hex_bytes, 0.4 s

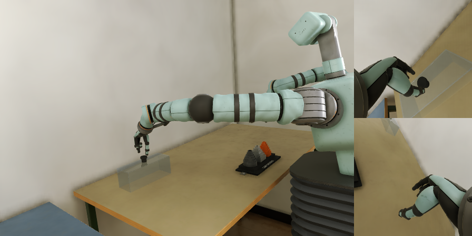R 413 359 1472, 0 100 0, -97 0 24, 41, tips 13 3 104, 13 75 105, 5 37 62. L -180 373 1146, 0 100 0, 71 0 -70, 26, tips 13 -13 105, 13 -66 106, 5 -36 62. Base. Camera 507, -2 20 98, 100 8 0

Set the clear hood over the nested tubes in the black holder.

8008008008008008007FF80080080080080080080080080080480D8A7800800800B7F7FE7EF7FF80080F80080280180D800800800
